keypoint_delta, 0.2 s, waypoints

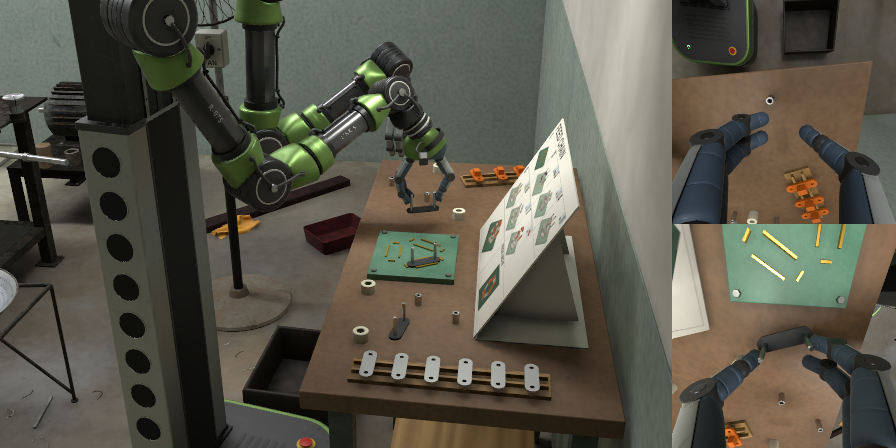R 169 738 1634, 0 100 1, -100 0 3, 46, tips 0 -32 145, 12 35 147, -12 27 146. L 136 725 1894, 0 100 0, 35 0 94, 33, tips 0 26 145, 12 -25 147, -12 -25 147. Base. Camera 820, -1 44 90, 100 3 0

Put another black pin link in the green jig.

R502489457482500479519500514t500506499i500491499m500500500 L500500500499500496502500504t500500500i500501500m500500500
